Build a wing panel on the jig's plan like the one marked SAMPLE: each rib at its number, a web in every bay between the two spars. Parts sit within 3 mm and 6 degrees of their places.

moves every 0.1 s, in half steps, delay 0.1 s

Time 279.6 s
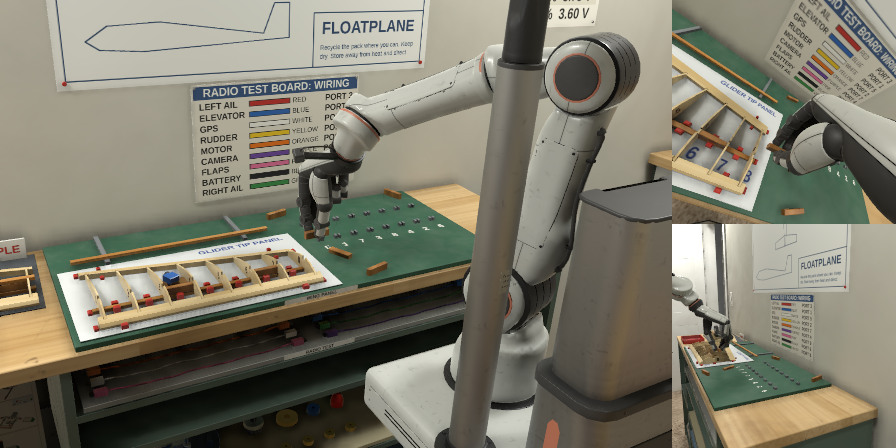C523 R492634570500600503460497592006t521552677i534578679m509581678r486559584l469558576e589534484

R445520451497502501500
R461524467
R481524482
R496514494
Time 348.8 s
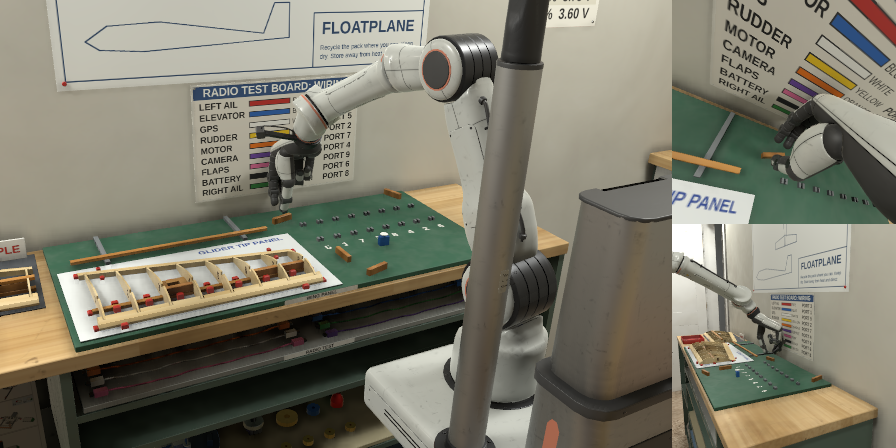C523 R475643632494600500465498593022t522544677i533588678m509588678r486557594l470555584e553542525

R503498499503478499500
R503498499501478498500
R503498499501478498500
R502498501503478499500
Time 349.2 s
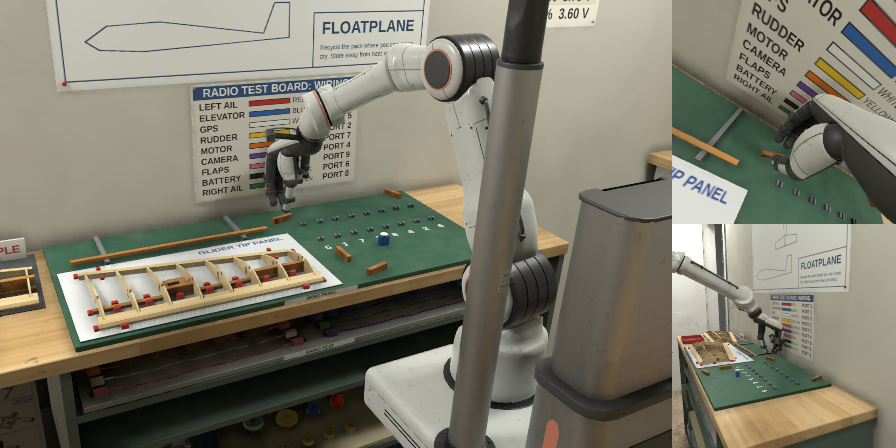C523 R475643631496600500449498586022t522544677i533588678m509588678r486557594l470555584e554542526

R502498501503478499500
R503500499501480498500
R501500498501480498500
R503502499502484501500
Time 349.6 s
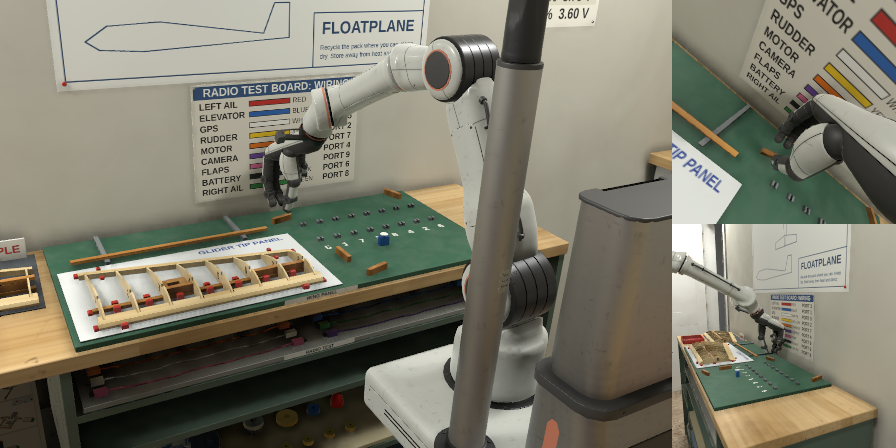C523 R475643631498600501435498576022t522544677i533588678m509588678r486557594l470555584e555543528

R503504499502486501500
R503502499502490501500
hold
R503498499
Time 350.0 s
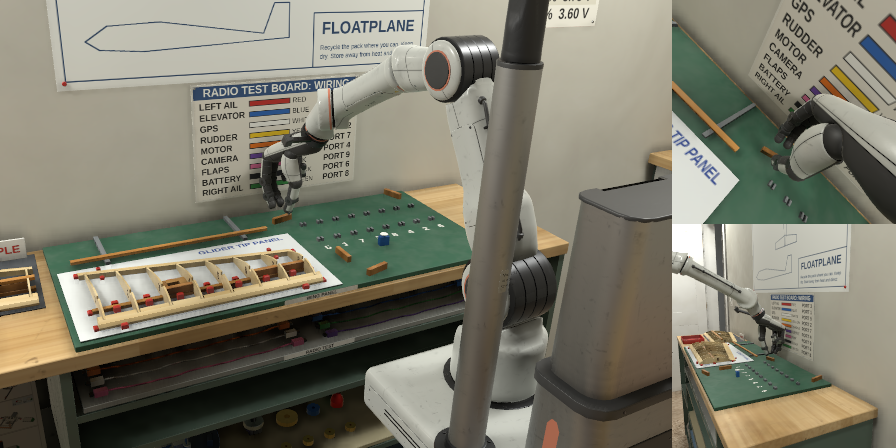C523 R475644632498600502430497571022t522544677i533588678m509588678r486557594l470555584e555543529

hold
hold
R501508496
R502520494
R502526494501498498500l500500501
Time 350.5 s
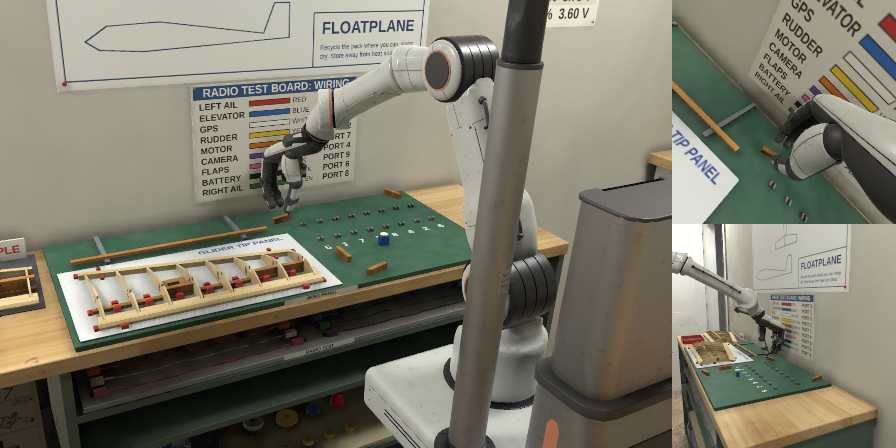C523 R475645631498600502430497571022t522544677i533588678m509588678r486557594l470555584e555544529

R503524499
R503518499500500500500
hold
hold
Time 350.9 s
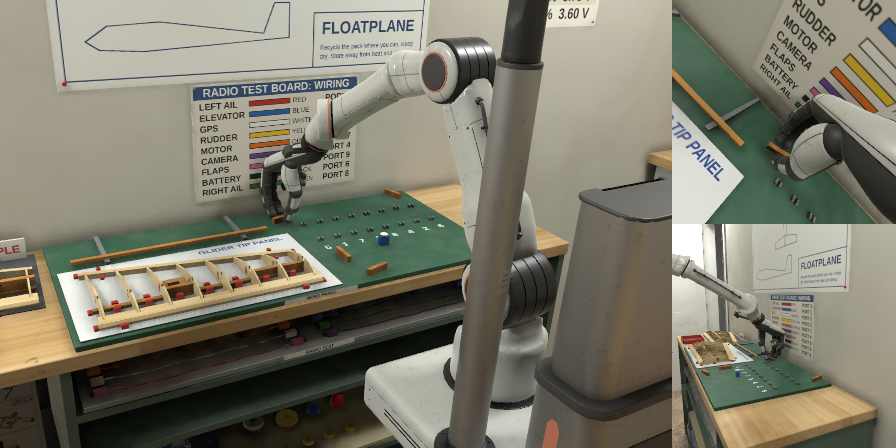C523 R475650631498600502429497571022t522544677i533588678m509588678r486557594l470555585e554544530

hold
R501500498
hold
hold
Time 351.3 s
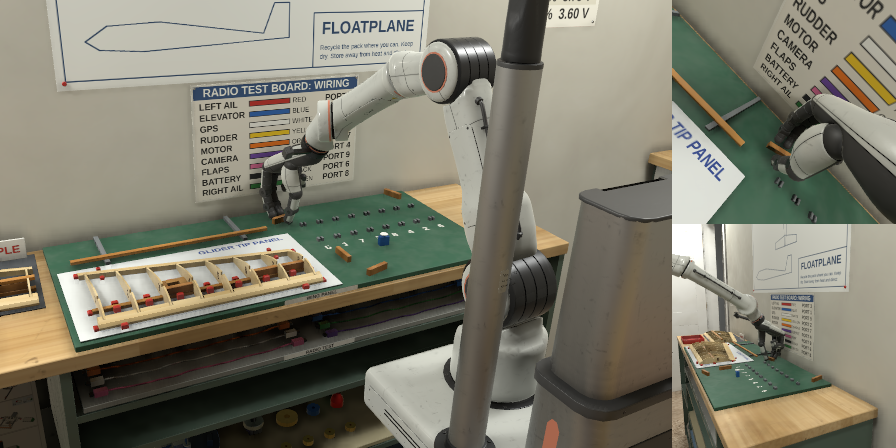C523 R475650631498600502429497571022t522544677i533588678m509588678r486557594l470555585e554544530

hold
Rt499505500i500494500m500494500
hold
Rt500505500i500493500m500494500
Rt500505500i500493500m500494500
Rt500505500i500493500m500494500
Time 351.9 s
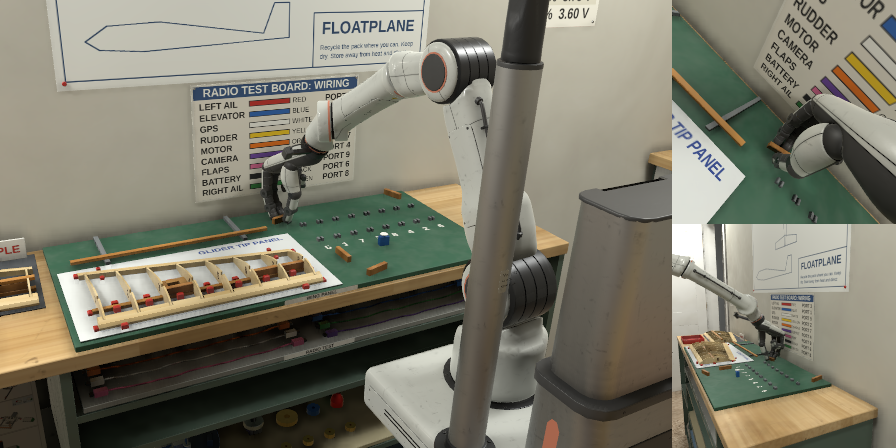C523 R475650631498600502429497571011t521549677i534581679m509581678r486557594l470555585e554544530

Rt500505500i500493500m500494500
Rt500503499i500497499m500498499l501500499
Rt501506498i499497498m500498498r500501497l501501497
Rr500500496l501501496
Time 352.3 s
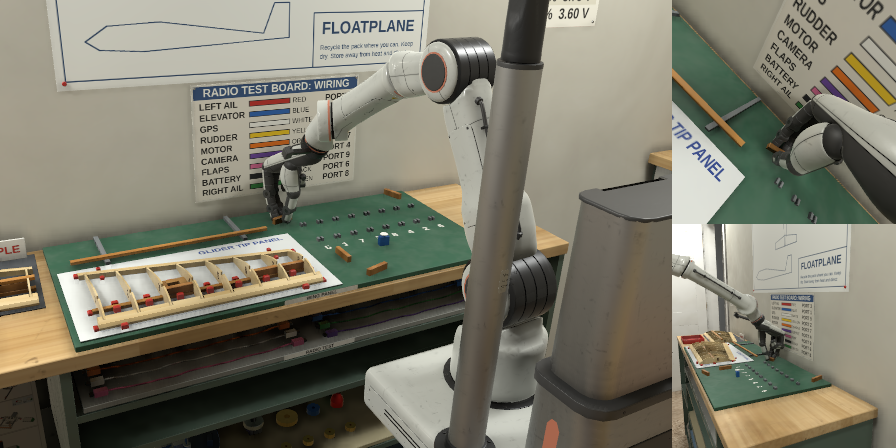C523 R475650631498600502429497571006t521550677i534577679m509578679r486557593l470555585e554544530

Rr500500496
R502496501r500500496l500500496
R502492501r500500496
R503488499r499501496l500501497
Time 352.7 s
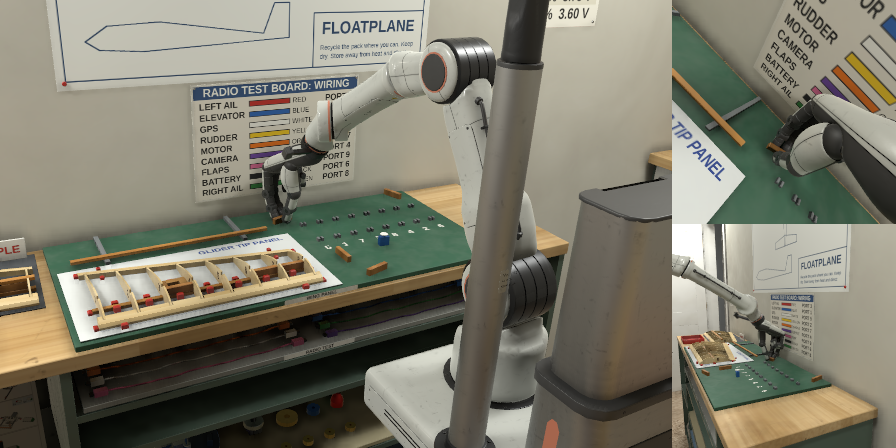C523 R475650631498600502429497571006t521551677i534578679m509579678r486557587l470556579e554544530

R501486498
R501486498r499502498l500501498
R501490498
hold
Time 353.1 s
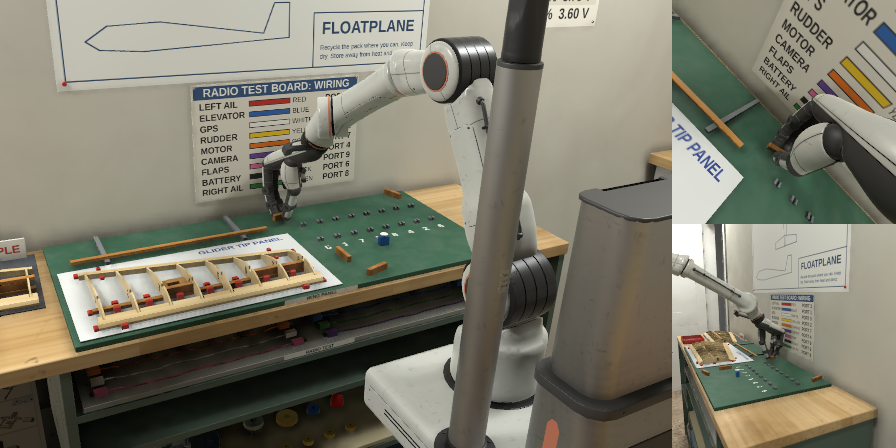C523 R475648631498600502430497571006t521551677i534578679m509579678r486558585l469557577e554544529

hold
R501476496
R500456487
R493442461500504500500
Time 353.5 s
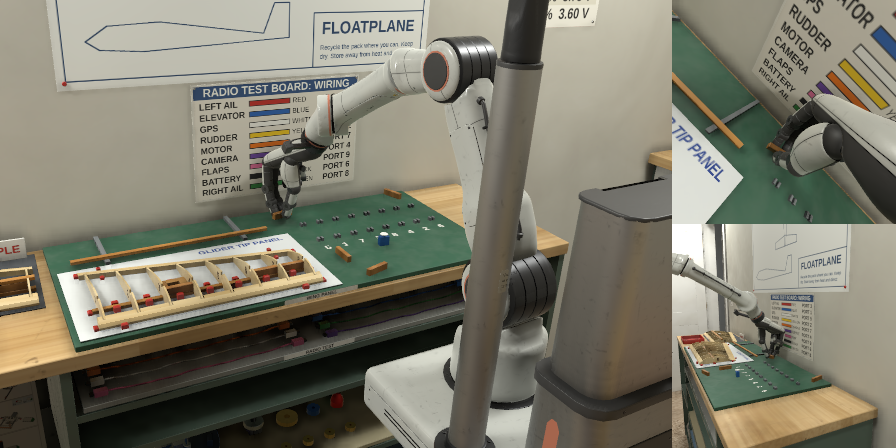C523 R475644630498600502430497571006t521551677i534578679m509579678r486559584l469557576e555543527

R488444432498506499500
R484458409499508497500
R481478398497512497500
R478492390497512497500
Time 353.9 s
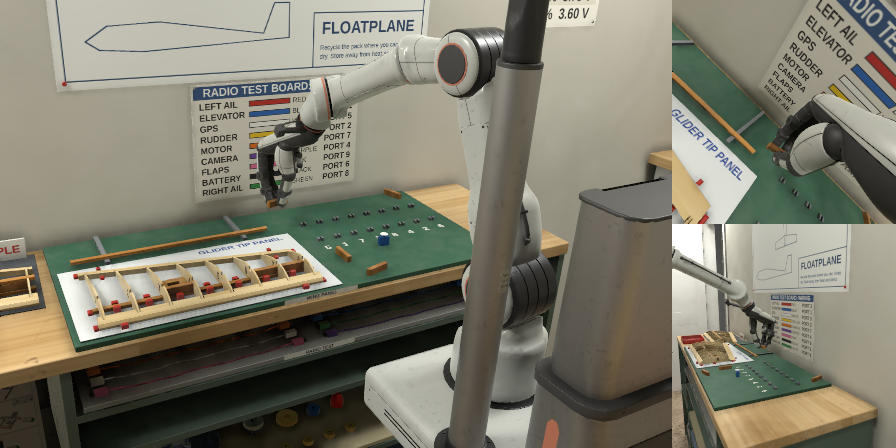C523 R472635615499600502434498575006t521551677i534578679m509579678r486559584l469557576e560537514

R480496391497512497500
R480498391497512497500
R479498393497510497500
R480500389495510496500
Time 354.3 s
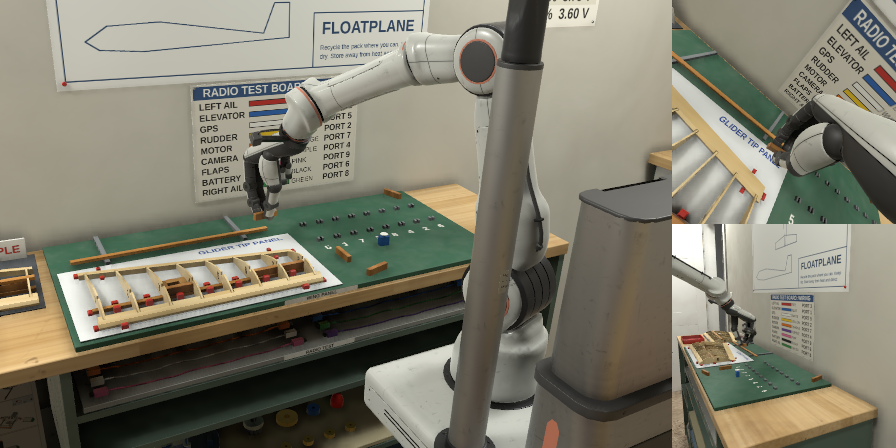C523 R467634592500600502441499581006t521551677i534578679m509579678r486559584l469557576e565534503

R480502389495512496500
R480502391495512496500
R481504393495510496500
R481512398494508498500
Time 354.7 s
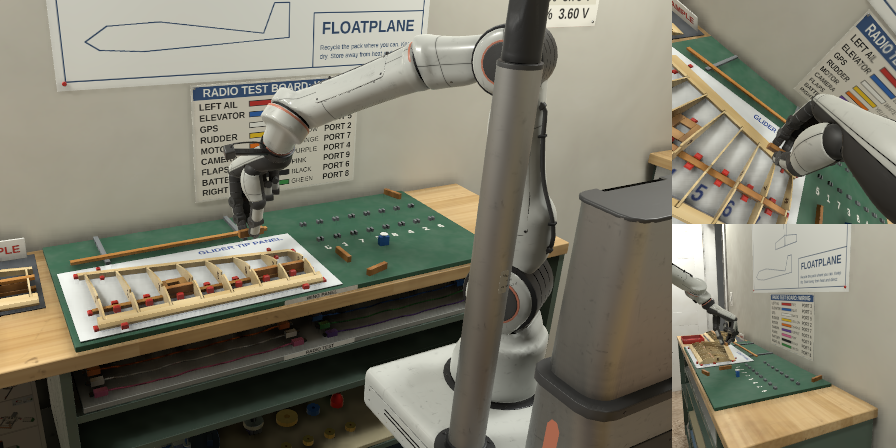C523 R462634568502600500449501586006t521551677i534578679m509579678r486559584l469557576e569533497

R484520407496506499500
R491528435
R496530464
R498520487496500499500
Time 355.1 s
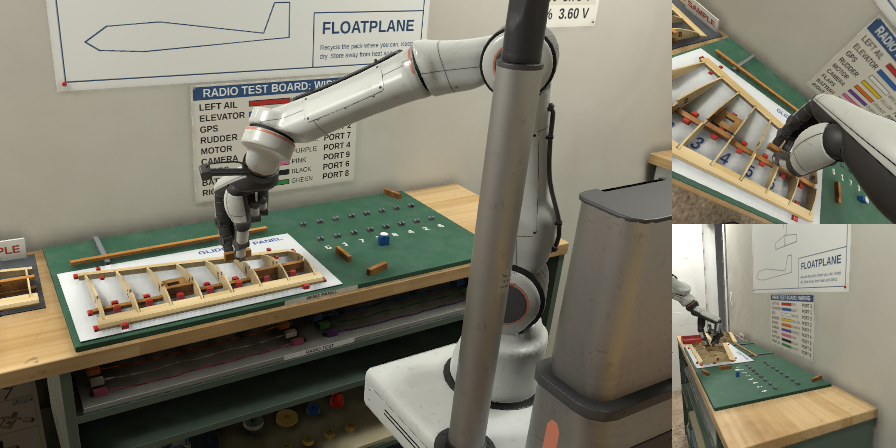C523 R459639551502600499453501588006t521551677i534578679m509579678r486559584l469557576e568533496

hold
hold
hold
hold
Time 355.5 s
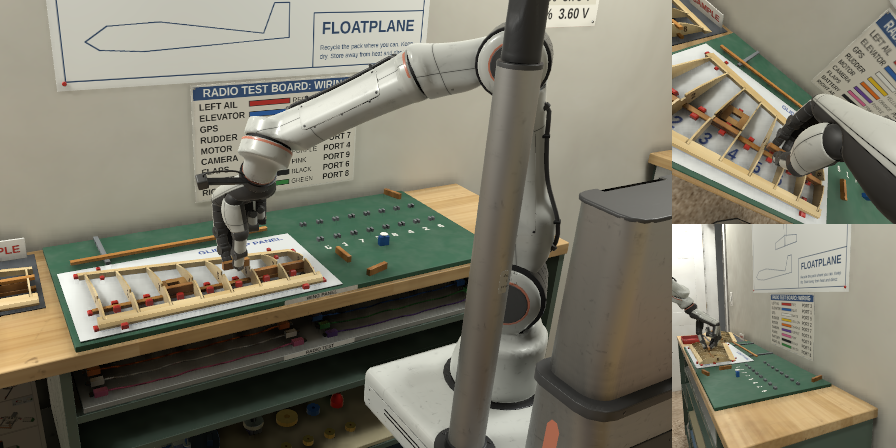C523 R459640550503600498453503588006t521551677i534578679m509579678r486559584l469557576e568534496

hold
R504500499
R504506499502500501500
R503510499504500499500
R503510499
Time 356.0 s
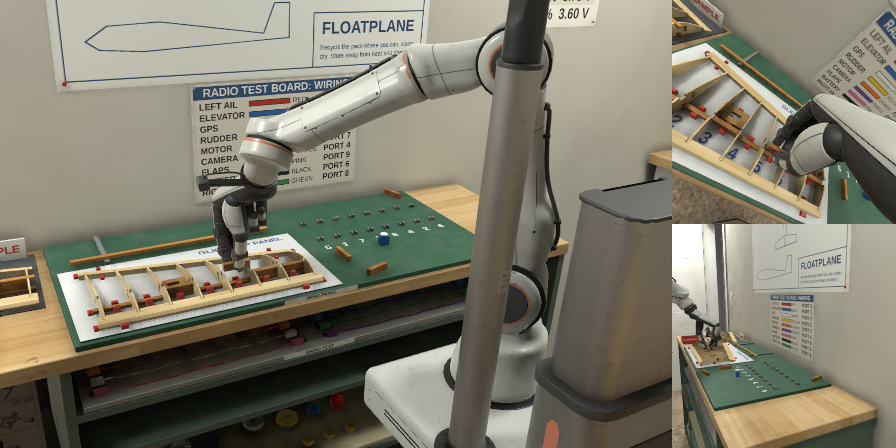C523 R459642550503600500453501588006t521551677i534578679m509579678r486559584l469557576e567534496

R503510499
R503510499
R503510499
R503510499
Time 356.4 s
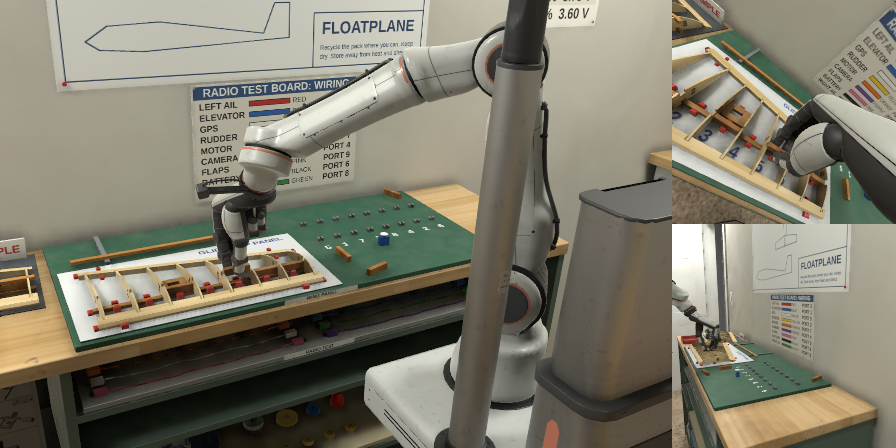C523 R459644550503600500453501588006t521551677i534578679m509579678r486559584l469557576e566534497

R502510501
R502508501
R504508501
R504508501
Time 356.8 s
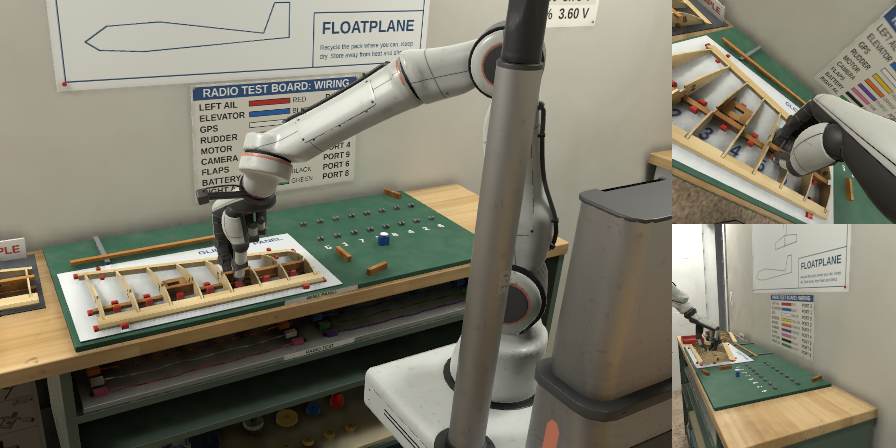C523 R459647550503600500453501588006t521551677i534578679m509579678r486559584l469557576e565534497

R502506501
hold
R503500499
hold
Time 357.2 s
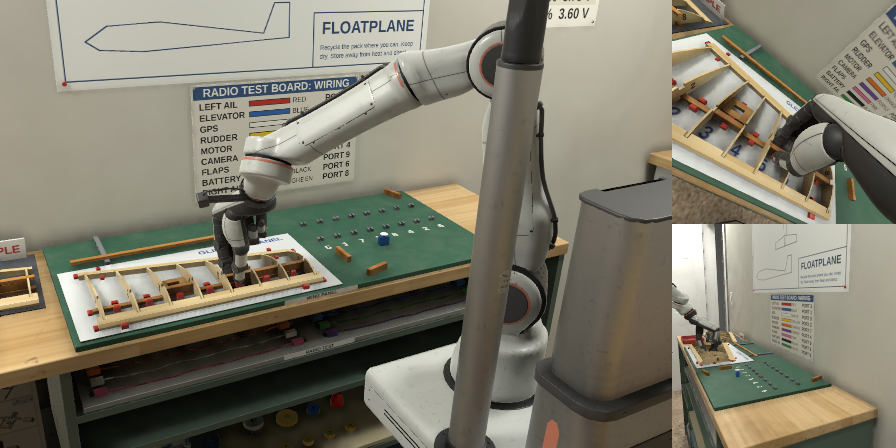C523 R459647550503600500453501588006t521551677i534578679m509579678r486559584l469557576e565534497

R502500501
hold
Rt501505499r500501499
Rt500502500i500499500m500499500r500500499
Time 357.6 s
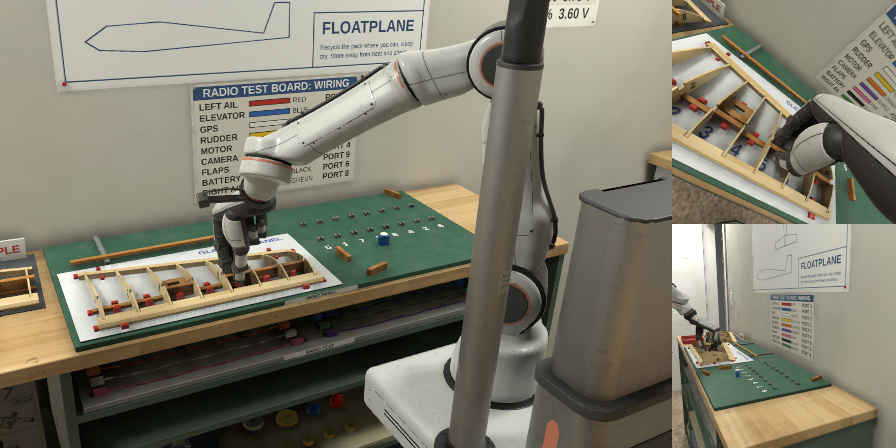C523 R459647550503600500453501588006t521551677i534578679m509579678r486559584l469557576e565534497

R502498501t500499500i500501500m500501500r500499500
R502496501t500499500i500501500r500500501
R502494501t500498500i500502500m500502500
R502490501t500497500i500503500m500503500
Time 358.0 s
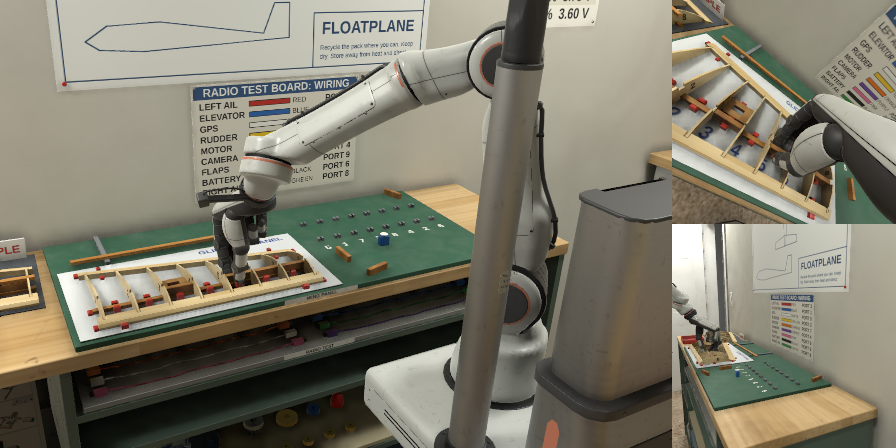C523 R459647550503600500453501588010t521549677i534580679m509581679r486559585l469557576e565534497

R502484501t500495500i500506500m500506500r500500501l500500501
R506468502t500495499i500508499m500508499r500498504l500499502
R509450505500502500500t500497499m500506499r500498506l500500504
R526450518500514500500t500499500m500503500r500499506l500501504
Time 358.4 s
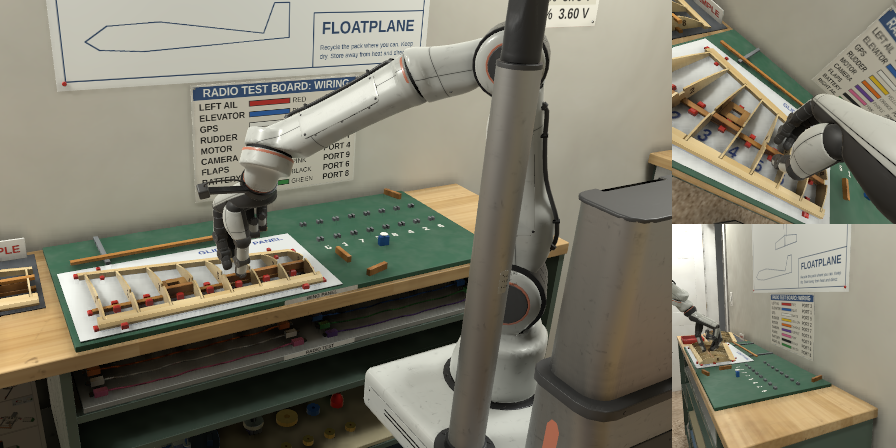C523 R460639551503600500454501589022t521544676i534588678m509588678r486557590l469557579e568533496

R545462529500526500500r500500503l500501504
R550476533500534500500r500500503
R546486531500538500500t500501500
R542494530503538499500l501499501
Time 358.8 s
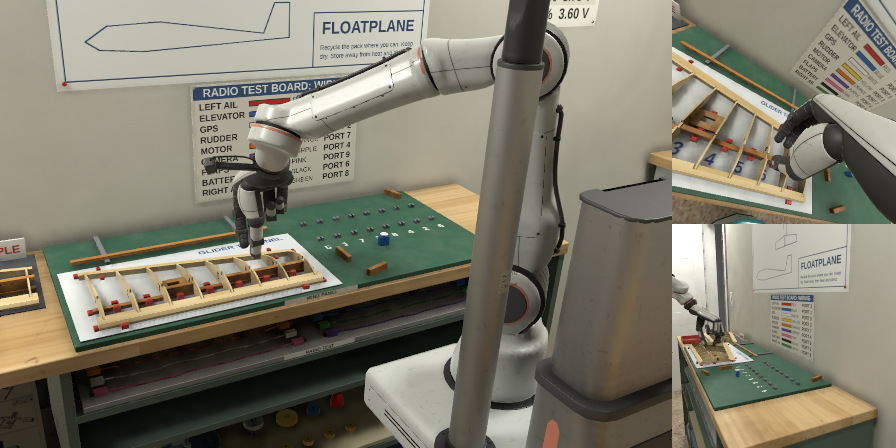C523 R469634557501600499475501597023t521544677i534588678m509589678r486557593l469558582e573533495

R542496530503538499500r500500501
R543498528501538498500l501499501
R543500528501538498500
R540500529503538499500l501499501
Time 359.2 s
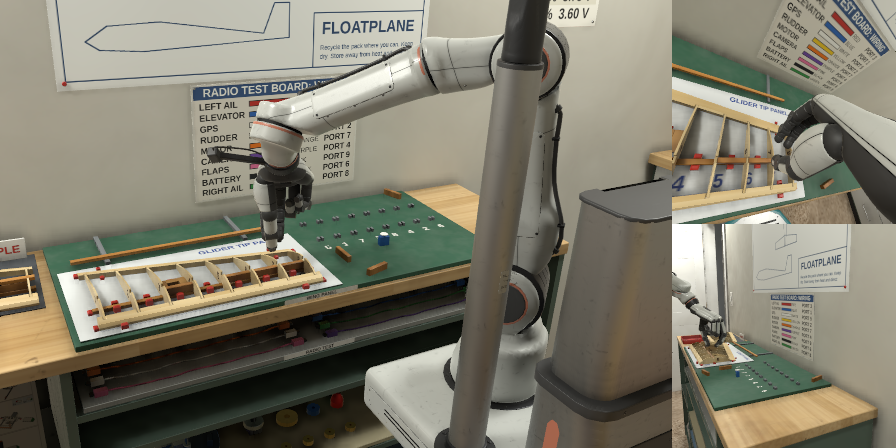C523 R479634563500600500507500600022t521545677i534588678m509589678r486557594l470556584e572533495

R542500530503538497500
R543502528501538496500
R541502528501538498500
R542500530503538499500
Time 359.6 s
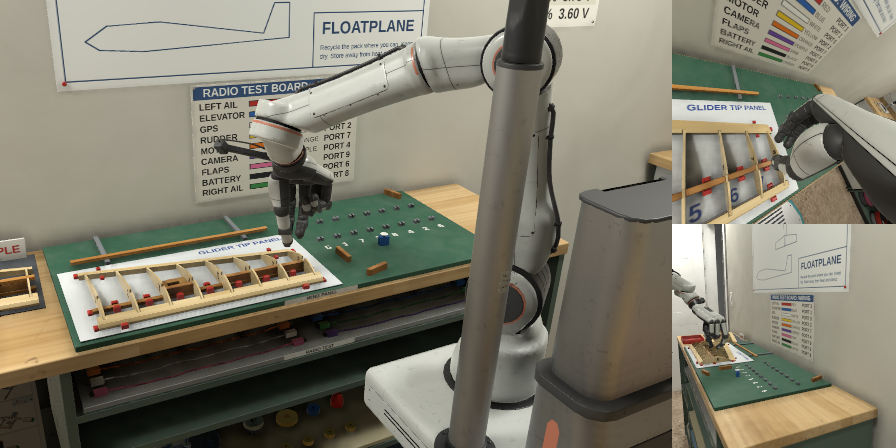C523 R486634569501600500531500595022t521545677i534588678m509589678r486557594l470556584e569533497

R542500530503538497500
R543502528501538496500
R543502528501538498500
R543504528501538498500
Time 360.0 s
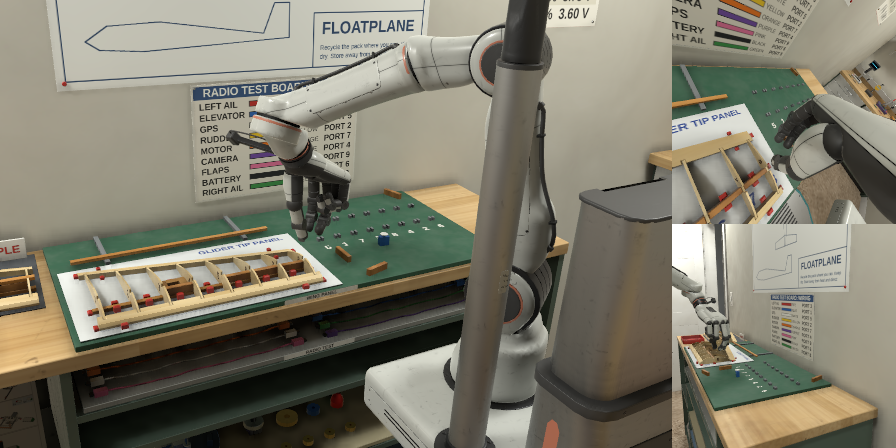C523 R495634575501600501557499582022t521545677i534588678m509589678r486557594l470556584e566534499

R541506528503538497500
R540508529503536497500
R541512528501536496500
R545524529501536498500
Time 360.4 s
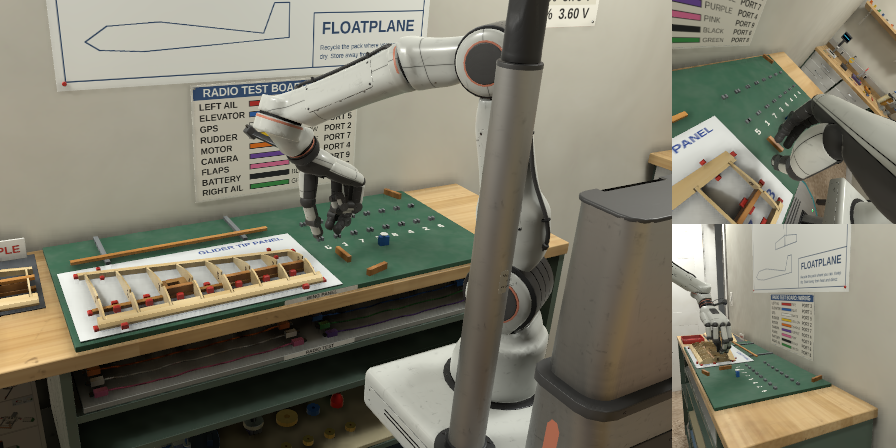C523 R505636582502600501580497560022t521545677i534588678m509589678r486557594l470556584e561535503

R544536531501532498500
R534540523501520498500
R517536511501508498500
R508522503
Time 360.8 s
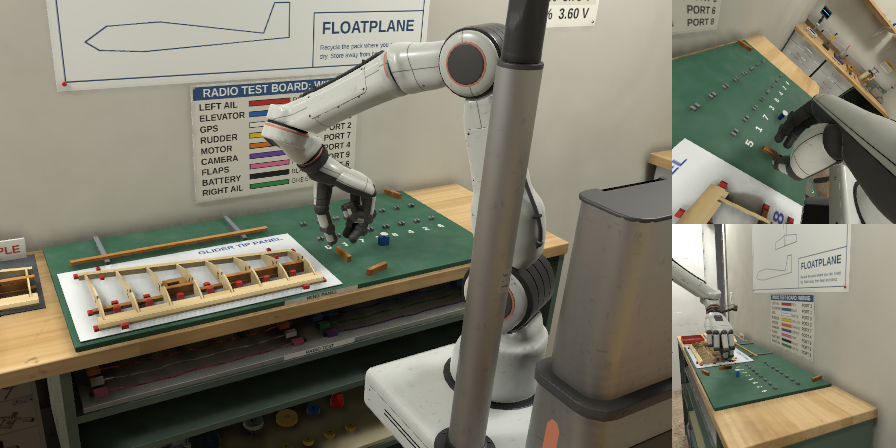C523 R511644586503600501587497549022t521545677i534588678m509589678r486557594l470556584e557536508

hold
hold
hold
R505510498502502501500
R508520496504504501500
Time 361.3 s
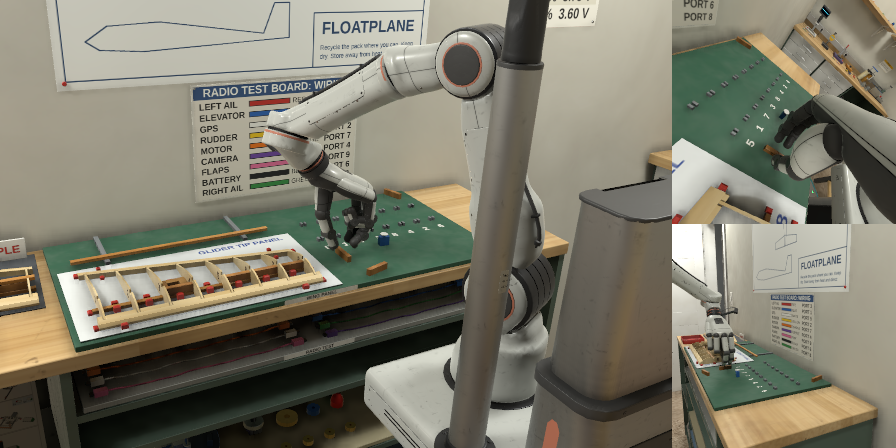C523 R511645586503600501587497549022t521545677i534588678m509589678r486557594l470556584e557537509

R506524496
R503520497
R503512499
hold
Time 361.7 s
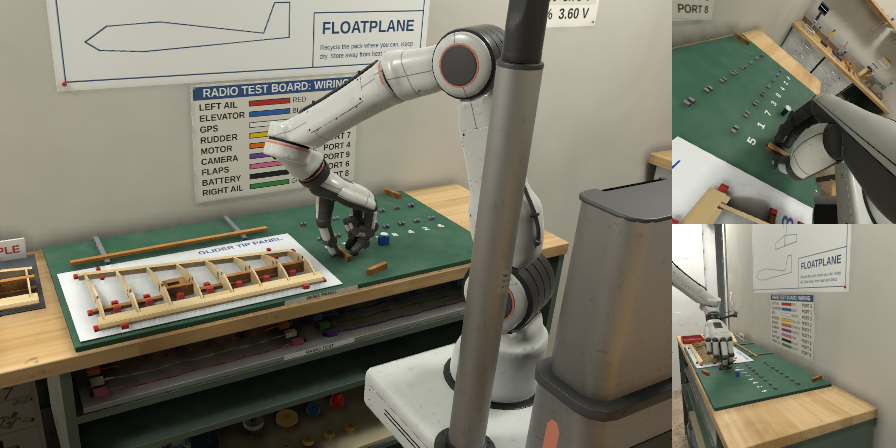C523 R512650586503600503588496548022t521545677i534588678m509589678r486557594l470556584e556537509

hold
hold
R502500501
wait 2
Rt501504500i500498501m500497500
Rt501506500i500496501m500494500
Ri500495500
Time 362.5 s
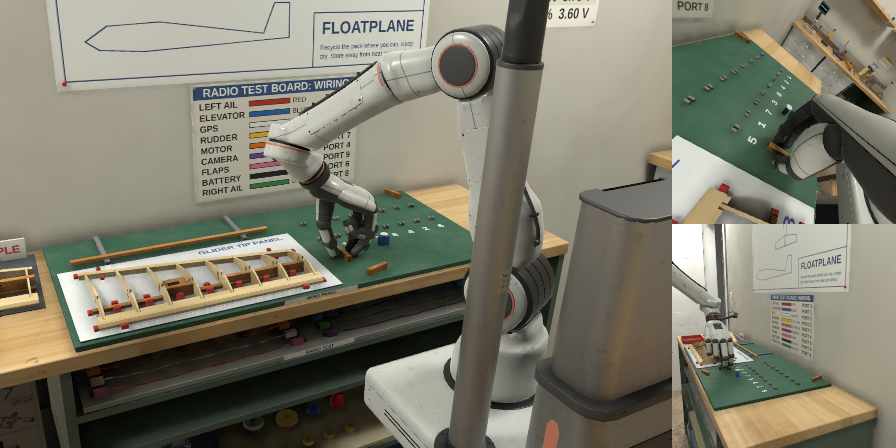C523 R512650586503600503588496548020t521545677i534588678m509587678r486557594l470556584e556537510

Rt500506500i500493500m500494500
Rt500506500i500493500m500494500
Rt500506500i500494500m500494500
R503500499t500504499i499492499m500494499
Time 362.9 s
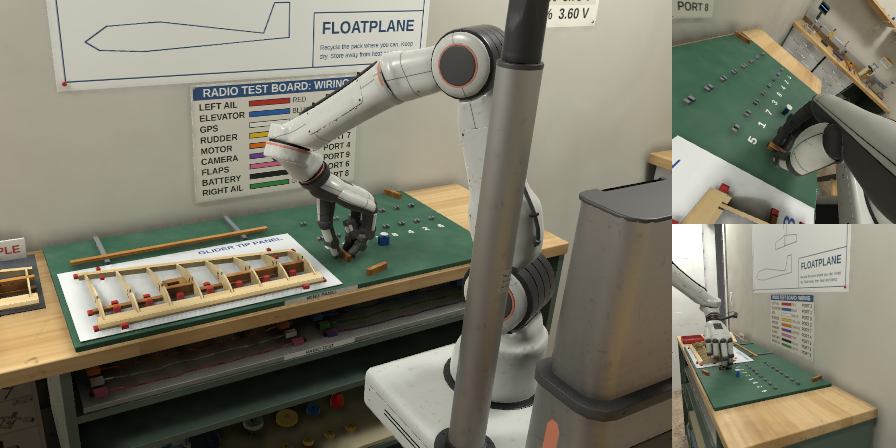C523 R512650586503600503588496548007t521551678i534580679m509580679r486557594l470556584e556537510

R503500499t500506498i499497499m500498499r500500499
Rt500508497i499496498m500498498r500500496l500500497
Ri499498498l500500496
Rt501508498r500500496
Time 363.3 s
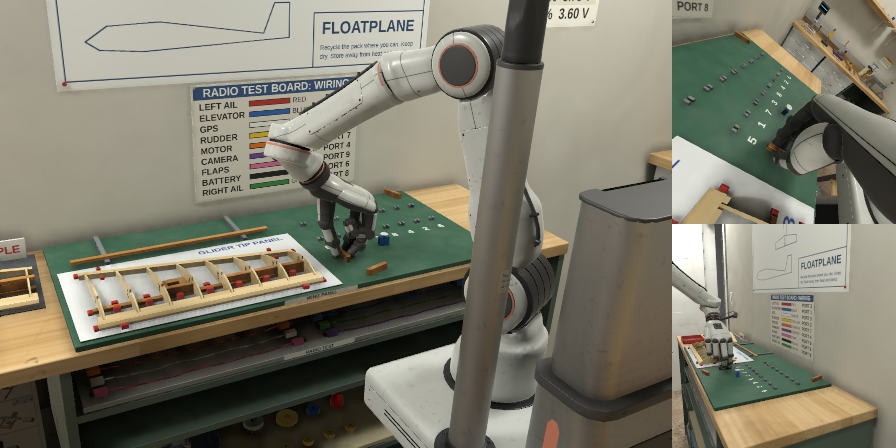C523 R512650586503600503588496548006t521552677i534579678m509579678r486557591l470556582e556537510

R503496499t501507498r500500496l501501496
R502492501
R502486501r500501496l500501497
R502486501
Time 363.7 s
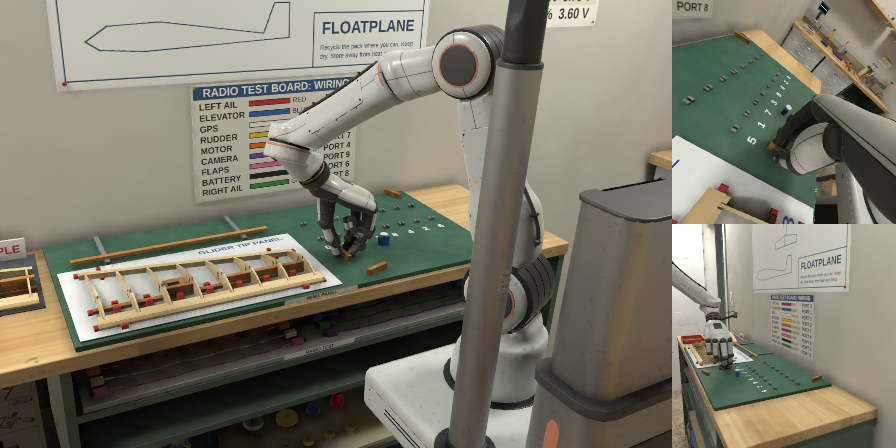C523 R512649586503600503588496548006t521552677i534579678m509579678r486557587l470557578e556537509

R503488499
Rr499502498l500501499
R503496499
hold
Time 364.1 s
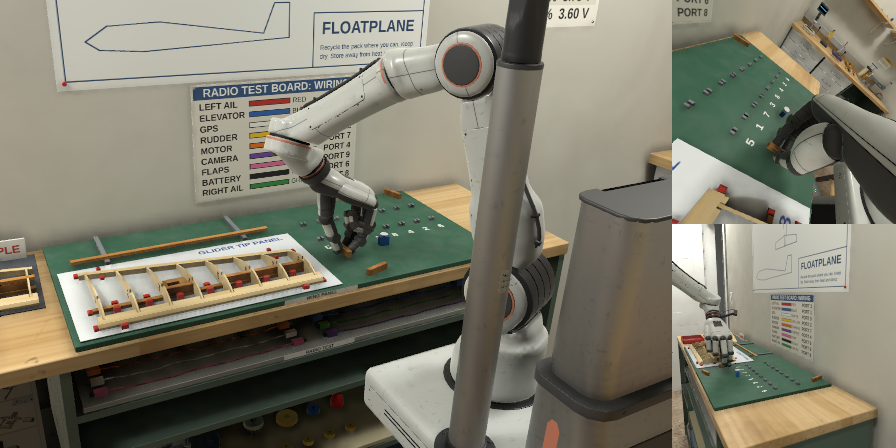C523 R512647586503600503588496548006t521552677i534579678m509579678r486558584l469558576e557537509

hold
hold
R498480499
R493460495502496501500
R480450484500486500500
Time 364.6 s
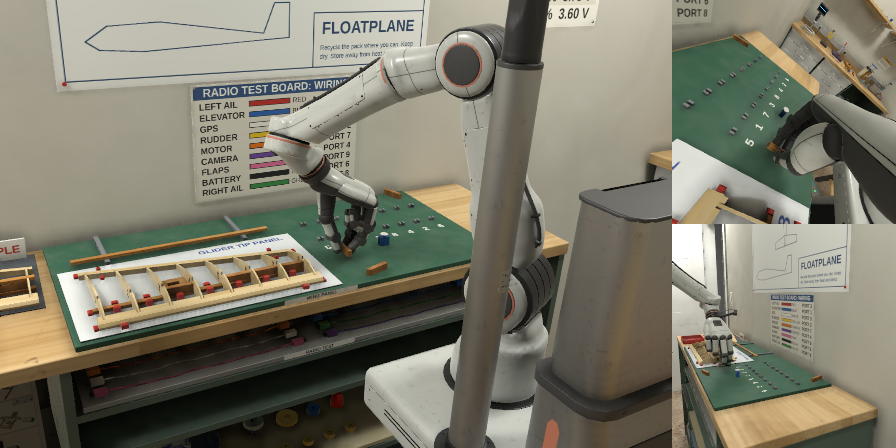C523 R511643585503600503587496549006t521552677i534579678m509579678r486559584l469558576e558536507

R465450475500476500500
R457460472500468500500
R458476470499464502500
R458488470497464501500
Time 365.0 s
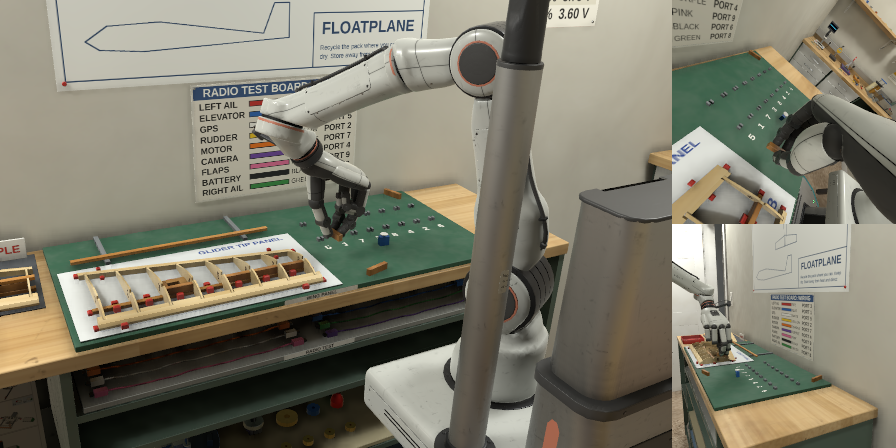C523 R504635580502600504576496565006t521552677i534579678m509579678r486559584l469558576e563535502

R456490469497466501500
R456494469499466502500
R456496469499464502500
R458498470499464502500
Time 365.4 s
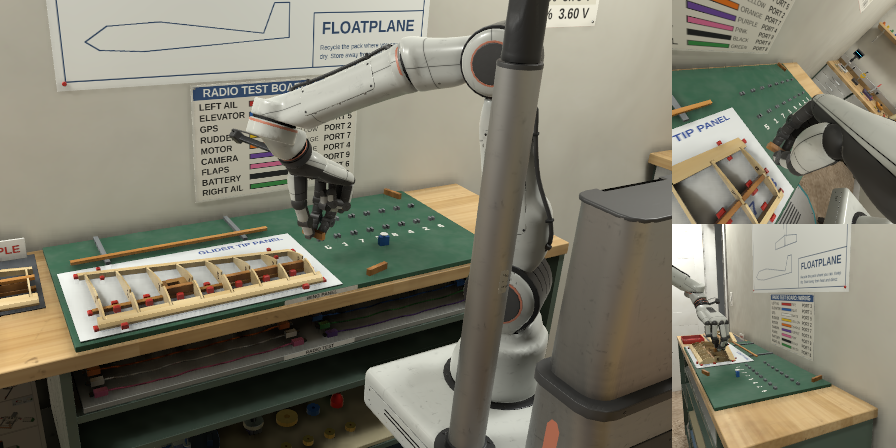C523 R493634574502600503557496582006t521552677i534579678m509579678r486559584l469558576e565534499

R456498469499464502500t502506498m499496498
R456500467499464502500
R456500469499466502500
R456498469497466503500
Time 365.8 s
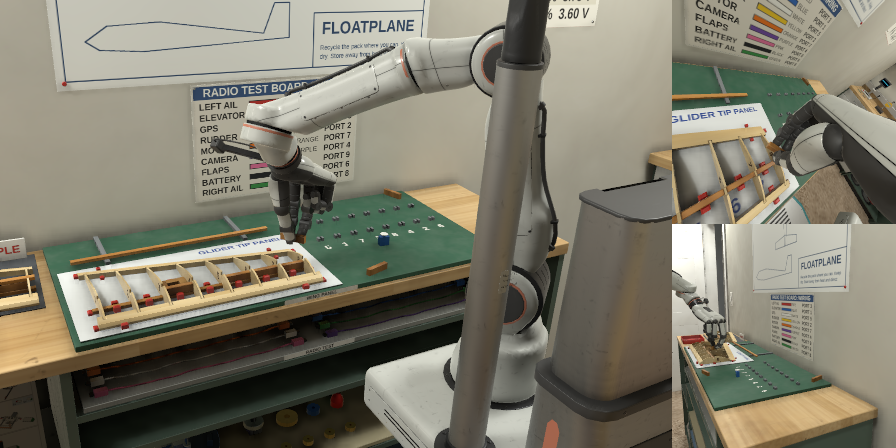C523 R482634566501600504529496596006t521552677i534579678m509579678r486559584l469558576e567534497

R456498469497464503500
R458498470499464502500
R456498469499464502500
R456498469499464502500
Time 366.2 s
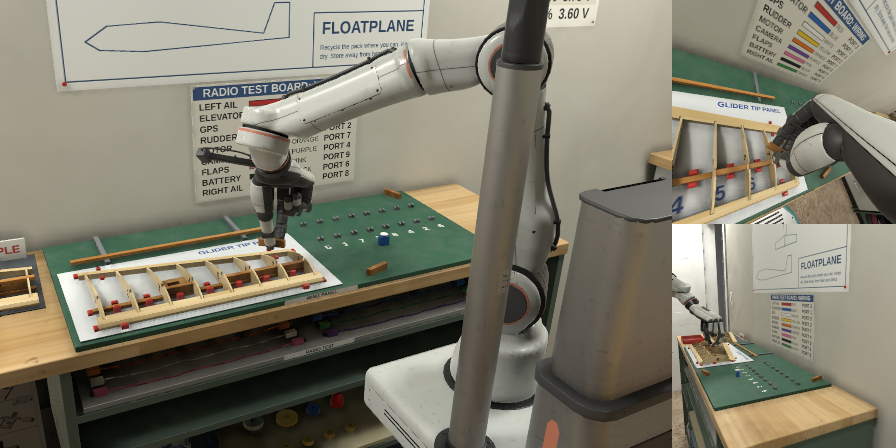C523 R472634559501600503502497600006t521552677i534579678m509579678r486559584l469558576e568534496

R458498470499464504500
R458500470499466504500
R455500471497466501500
R455500471497464501500
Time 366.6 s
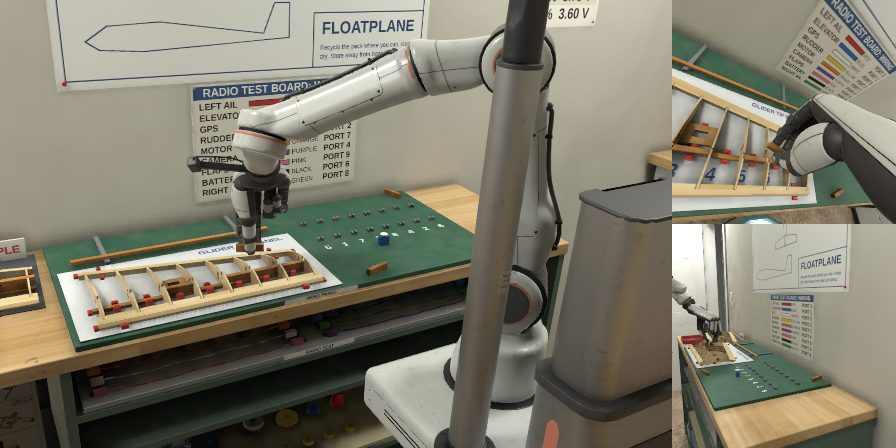C523 R463634553500600503479497598006t521552677i534579678m509579678r486559584l469558576e568534496

R456502469499466504500
R449510465499470504500
R443518463499476502500
R459524472499486502500
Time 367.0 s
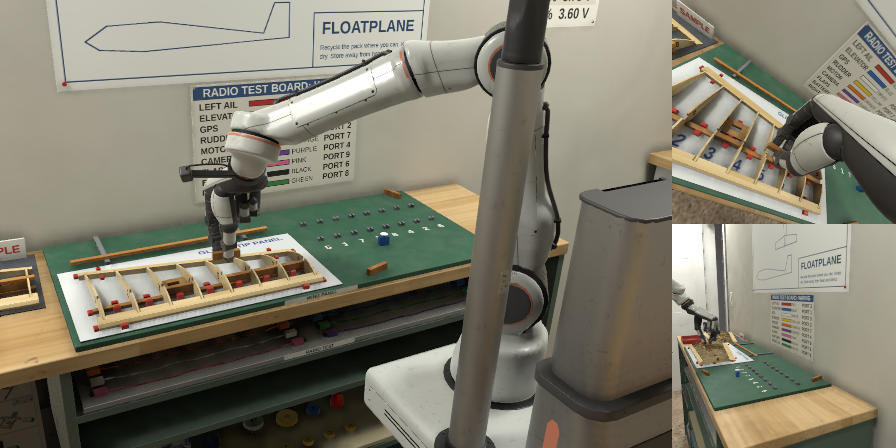C523 R451636546500600503456498590006t521552677i534579678m509579678r486559584l469558576e563534496

R478524486
R493516495t500507498m500497499
hold
hold
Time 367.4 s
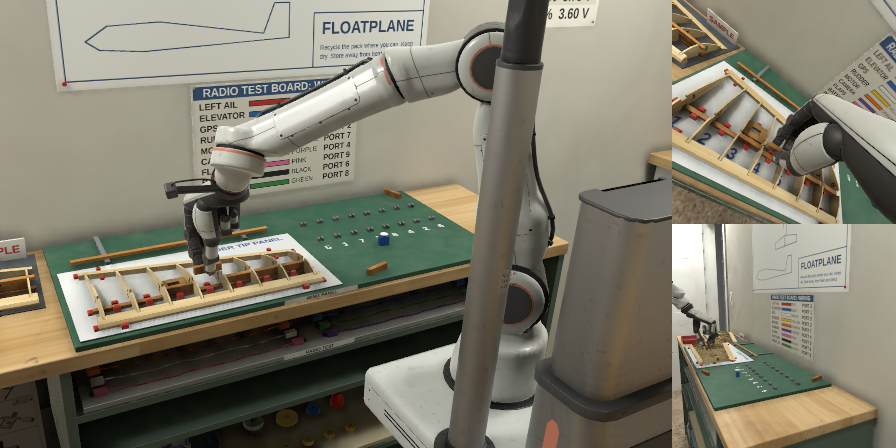C523 R446640543499600503452497588006t521552677i534579678m509579678r486559584l469558576e560535497

hold
hold
hold
R503502497502498501500
R502506494504498499500
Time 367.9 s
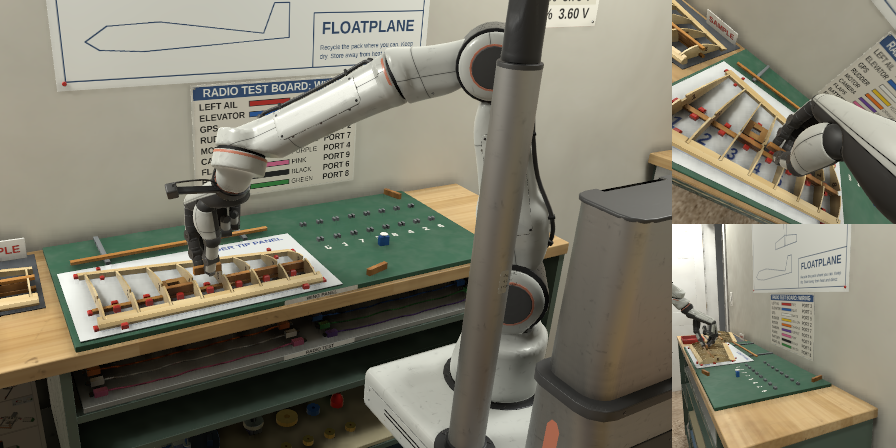C523 R446640543499600503452497587006t521552677i534579678m509579678r486559584l469558576e560535497

R501510496
R502510501
R504510501
R502508501
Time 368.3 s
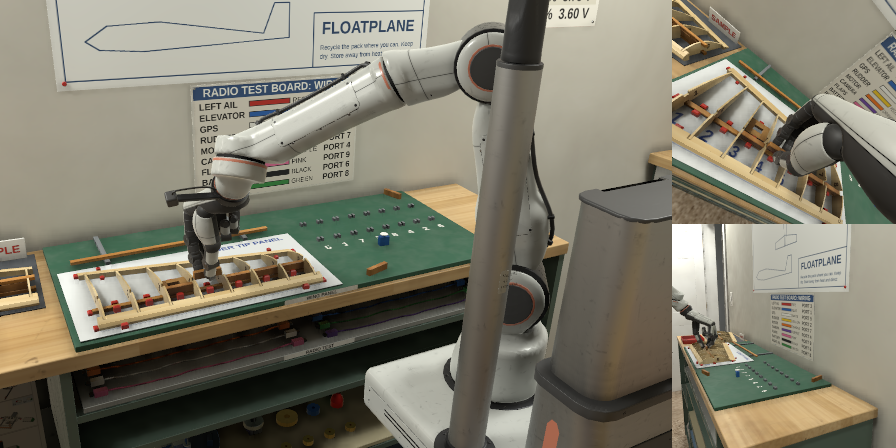C523 R446642542499600504451496587006t521552677i534579678m509579678r486559584l469558576e559535497

R502508501
R502508501
R502510501
R503510499
